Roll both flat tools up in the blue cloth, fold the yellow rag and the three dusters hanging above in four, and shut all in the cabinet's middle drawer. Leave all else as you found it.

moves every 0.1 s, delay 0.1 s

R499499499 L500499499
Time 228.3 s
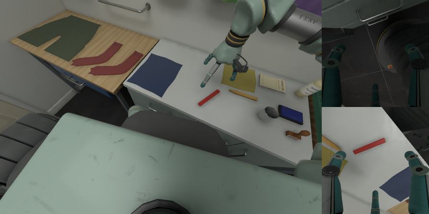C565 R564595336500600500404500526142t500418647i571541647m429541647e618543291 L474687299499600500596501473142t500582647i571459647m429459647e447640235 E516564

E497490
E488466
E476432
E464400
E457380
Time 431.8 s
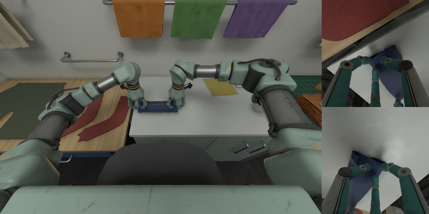C552 R519628354500600500501500400027t500479647i518511646m482510647e580553322 L465628354500600500499500600026t500522647i518490646m482490646e407581314 E500552

hold
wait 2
R500501499 L500501499
R500503499 L500503499
R500505499 L500505499
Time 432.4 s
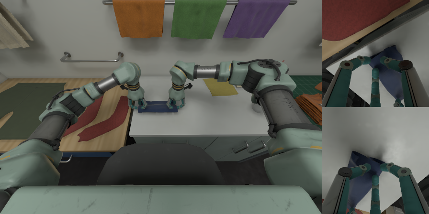C552 R519628354500600500501500400027t500479647i518511646m482510647e580553322 L465628354500600500499500600026t500522647i518490646m482490646e408581313 E500552

R500506499 L500506499
R500507499 L500507499
R501508499 L500507499
R501508499 L500507499
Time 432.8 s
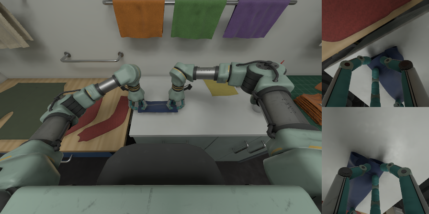C552 R519631354500600500501500400027t500479647i518511646m482510647e580555322 L465631354500600500499500600026t500522647i518490646m482490646e408583313 E500552

R501508499 L500507499
R500507499 L500507499
R500507499m498501501 L500507499m499499501
Lm498498502
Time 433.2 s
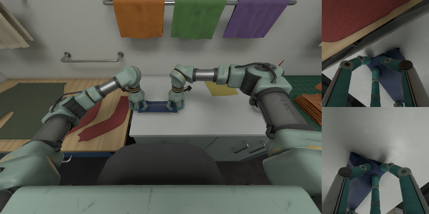C552 R519632354500600500501500400025t500479647i518511646m484510645e580556322 L465632354501600500499500600025t500522647i518490646m483491645e408585313 E500552

R501506500m496502502
Rm495503503 Lm497497503
Rm494503503 Lm496497503
Rm494503504 Lm495496504
Rm493503504
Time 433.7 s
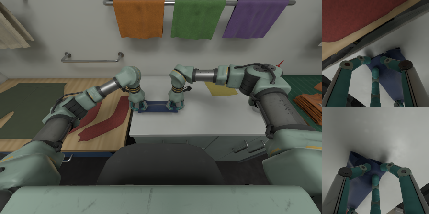C552 R519633355499600500501500400025t500479647i518511646m484510645e580556323 L465633355501600500499500600025t500522647i518490646m484491645e408585313 E500552

Rt500505500i496498500m499500503 Lt500495500i496502500m500500502
Rm500499502 L499505499m501501502
Rt500505500i496498500m501499502 Lt500495500m501501502
R501505499t500505500i496497500m496501502 Lt500495500i496502500m497498502
Rt500505500i496497500 Lt500495500i496502500
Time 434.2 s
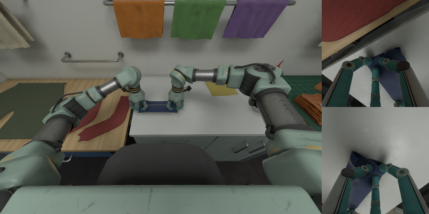C552 R519633355499600500501500400018t500484647i515509646m486509645e580557323 L465633355502600500499500600018t500517647i515491646m485492645e408585313 E500552

Rt500505500i496497500 Lt500495500i496502500
Rt500506500i496498500 Lt500495500i496502500
Rt500506500i496498500 L499504499t500495500i496502500
Rt500506499i495497500 Lt500495500i495503500m496498502
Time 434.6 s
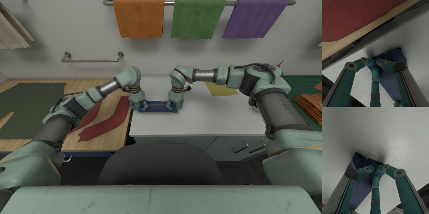C552 R519633355499600500501500400011t500489647i511506647m486509644e579556323 L465633355501600500499500600011t500510647i511494647m485491644e408585313 E500552

Rt500507499i495496499 Lt500495500i495503500
Rt500507499i494496499 Lt500495500i495503500
Rt500502498 Lt500494499i494503499
Rt500507496i492494495m501498500 L499504499t500495499i493504498
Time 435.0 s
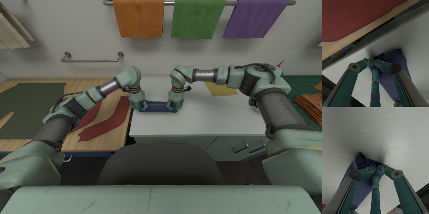C552 R519633355499600500501500400008t500493649i509507649m486509644e580556323 L465633355501600500499500600005t500505648i507496648m485491644e408585313 E500552

Rt500511494i488491492m505496498 Lt500497498i495503497m498499502
Rt500512495i487490492m507495498 Lt500493496i490507494m502502500
Rt500511495i488490492 Lt500490494i486509491m506504498
hold
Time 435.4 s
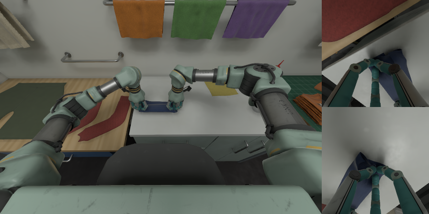C552 R519633355499600500501500400005t500494648i507508648m488508644e579557323 L465633354501600500499500600003t500503647i506495648m485492644e408585313 E500552

R500504500 L500503499
L501502499
R499504499
L502502499
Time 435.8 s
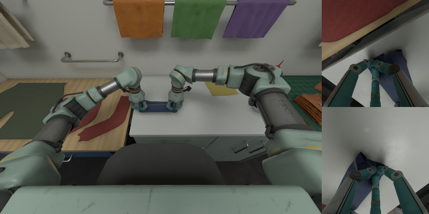C552 R519633355500600500501500400005t500494648i507508648m488508644e579556323 L465633354501600500499500600000t500502646i506494648m490494642e409585313 E500552

R499504499 L502502499
R499504499 L503502499
hold
R499504499
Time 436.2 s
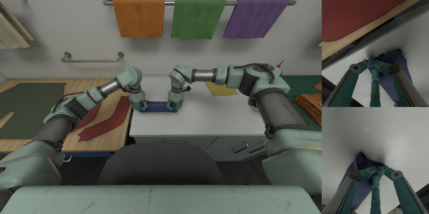C552 R518633355500600500501500400004t500494648i507508648m489508643e579557323 L466633354500600500499500600000t500502646i506494648m490494642e409585313 E500552

hold
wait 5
Rm503497499
hold
hold
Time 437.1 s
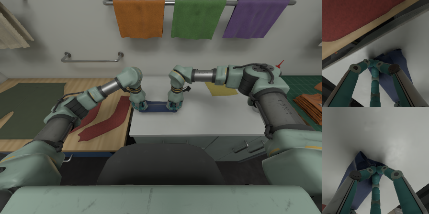C552 R518633355500600500501500400001t500495647i507505647m490507643e579557323 L466633355500600500499500600000t500502646i506494648m490494642e409585313 E500552

R500502499t500513492i484490489m507494496 L501500498t500487493i482513487m505503497
R500500499t500517489i479487485m512491493 L501499498t500484490i478516482m510506494
R500498499 L501497499t500484490i477516482
R500495499 L501495499t500484490
R500493498 L501492499
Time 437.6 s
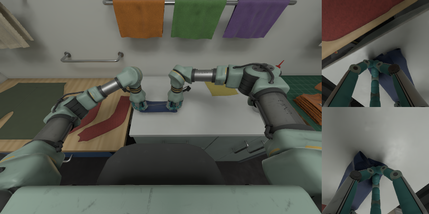C552 R518633355500600500501500400000t500496647i506504647m490507642e579556323 L466633354500600500499500600000t500501646i504493648m492494641e409585313 E500552

R499492498 L500491498
R499491498 L500490498
R500491499 L500491498
R500491499 L500491499
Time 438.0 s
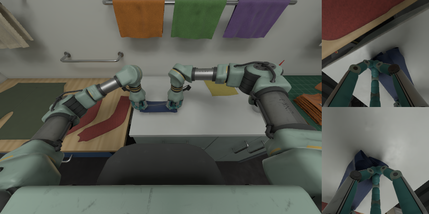C552 R518631354500600500501500400000t500496647i506504647m490507643e579555322 L466630354500600500499500600000t500501646i504493648m492494641e409583313 E500552

R500492499 L501491499
R500493499 L501492499
R500494499 L501494499
R500495499 L500496499
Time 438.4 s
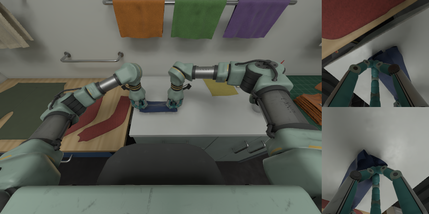C552 R518629354500600500501500400000t500496647i506504647m490507643e579553322 L466628354500600500499500600000t500501646i504493648m492494641e409581314 E500552

hold
L500498499
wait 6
R500498499 L501498499
R500496499 L501497499
R500494499 L500495499
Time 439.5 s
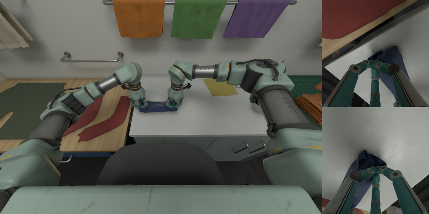C552 R518628354500600500501500400000t500496647i506504647m490507643e579553322 L466628354500600500499500600000t500501646i504493648m492494641e409581314 E500552

R500493499 L500493499
R501492499 L499492499
R501492499 L500491499
R501492499 L500492499
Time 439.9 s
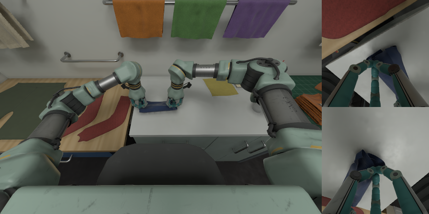C552 R518626354500600500501500400000t500496647i506504647m490507643e579551322 L466626354500600500499500600000t500501646i504493648m492494641e408579315 E500552

R500492499 L500492499
R500492499 L500492499t500489492i482515486m505504497
R500492499 L500492499t500496497i490510493m497499502
R501492499 L500492499t500501499i495507497m493496504
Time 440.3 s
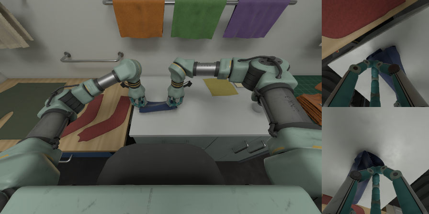C552 R518624354500600500501500400000t500496647i506504647m490507643e579550322 L466624354500600500499500600000t500501646i504493648m492494641e408578315 E500552

R501492499 L500492499i495506496
R501493499 L500493499t500499498i495505496
R500494499 L500494499m498499500
hold
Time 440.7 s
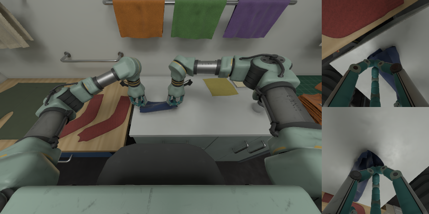C552 R518622354500600500501500400000t500496647i506504647m490507643e579549322 L466622354500600500499500600004t500505646i505494648m486491645e408576316 E500552

Lt500498499i495504497
Lt500502501i500501500m500501502
hold
Lt500501500m501501501
Lm504502500
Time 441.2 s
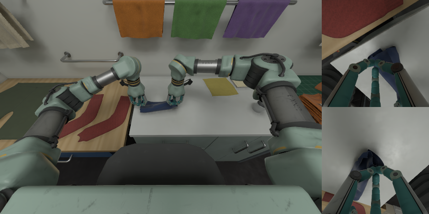C552 R518621354500600500501500400000t500496647i506504647m490507643e579549322 L466621354500600500499500600006t500507646i507495648m485491647e408575316 E500552

R501499499 L499497498t500513500i510494499m499500500
R501500499 L496495497t500517500i515491499m494497500
R501502499 L491492496t500515500i513493499
R500504498 L486488494t500507500
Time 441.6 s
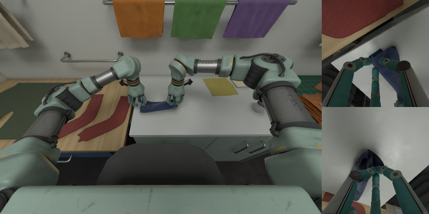C552 R518622354500600500501500400000t500496647i506504647m490507643e579549322 L465621353500600500499500600027t500522646i518488647m482490646e407575315 E500552

R500506498 L483486492t500502500e487495495
R500507498 L481485491i501500500
R501507499 L480486489i500501500
R501507499 L479487489t500499500
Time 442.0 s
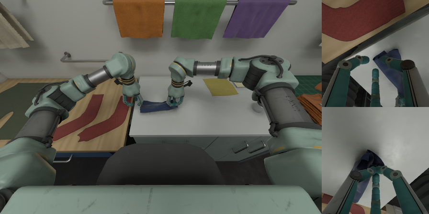C552 R518624354500600500501500400000t500496647i506504647m490507643e579551322 L459617351500600500499500600032t500524646i521487647m480489646e401572313 E500552

R501507499 L479487488
R501507498 L479487488i499501500
R501507498 L479488488
R501506498 L479488487
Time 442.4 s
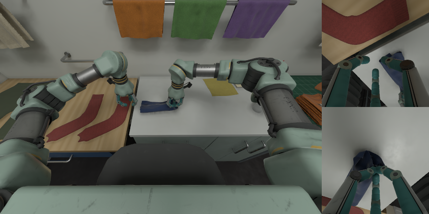C552 R518627354500600500501500400000t500496647i506504647m490507643e579552322 L452613348500600500499500600030t500523646i520488647m480489646e394569310 E500552

R502506498 L480489486
R502506498 L480490486
R502507497 L480490486
R502507497 L480491486
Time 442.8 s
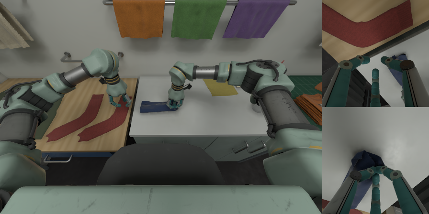C552 R519629354500600500501500400000t500496647i506504647m490507643e580553322 L447610344500600500499500600030t500523646i520488647m480489646e389567307 E500552

R502506497 L483492487
R502504498 L487494490
L492496493
L496497496
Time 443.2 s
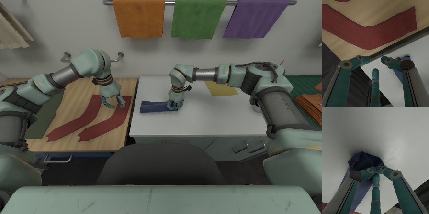C552 R519631354500600500501500400000t500496647i506504647m490507643e580555322 L441608341501600500499500600030t500523646i520488647m480489646e383565302 E500552

hold
hold
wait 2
Rt500508494i487492490m507494497
Rt500493498i502500497m498500501
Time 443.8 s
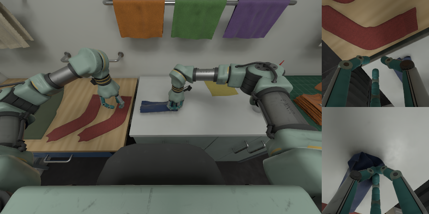C552 R519632354500600500501500400000t500496647i506504647m490507643e580555322 L440608340500600500499500600030t500523646i520488647m480489646e382565302 E500552

Rt500485500i513507500m491504504
Rt500484500i514509500m489506504
Rt500487501
Rt500494500i505503501m496502501
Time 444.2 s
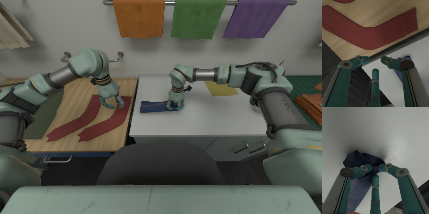C552 R519632354500600500501500400028t500478646i518511646m481511646e580555322 L440608340500600500499500600030t500523646i520488647m480489646e382565302 E500552

Rt500499500
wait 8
R501496499
R501492499
R501486499
R500482498
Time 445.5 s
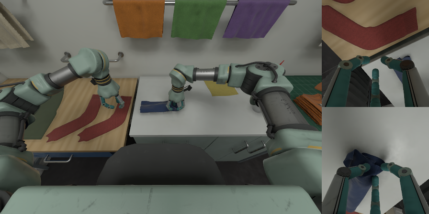C552 R519631354500600500501500400031t500477646i520512647m480512646e580555322 L440608340500600500499500600030t500523646i520488647m480489646e382565302 E500552

R500480498
R500480499
R500481499
R498482498
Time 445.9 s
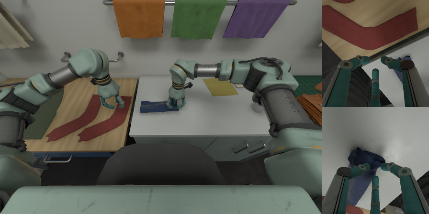C552 R519625354500600500501500400031t500477646i520512647m480512646e581550322 L440608340500600500499500600030t500523646i520488647m480489646e382565302 E500552

R495483498
R491484497
R488485496
R487485496
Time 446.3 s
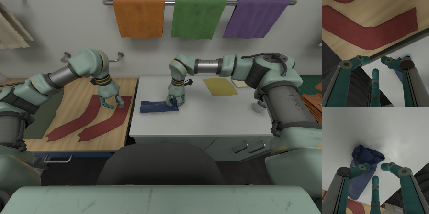C552 R517620353500600500501500400031t500477646i520512647m480512646e579547323 L440608340500600500499500600030t500523646i520488647m480489646e382565302 E500552

R487487496
R490490496
R494494497
hold
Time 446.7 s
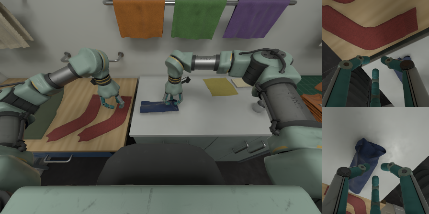C552 R513616352500600500501500400031t500477646i520512647m480512646e576545323 L440608340500600500499500600030t500523646i520488647m480489646e383565302 E500552

hold
hold
R498499499t500495500i504502500m496502500
R496500498t500487500i511506500m489506500
R492501497501499500500t500480500i518510500m483510500
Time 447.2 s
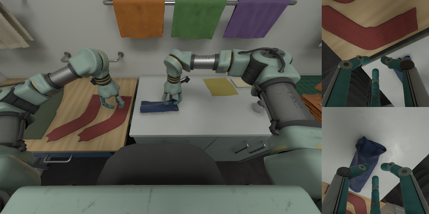C552 R512616352500600500501500400036t500474646i522513647m478513647e576545323 L440608340500600500499500600030t500523646i520488647m480489646e382565302 E500552

R489502497t500478500i520512500m480512500
R486502496501498500500
R486503496t500492500
R486504496501498500500
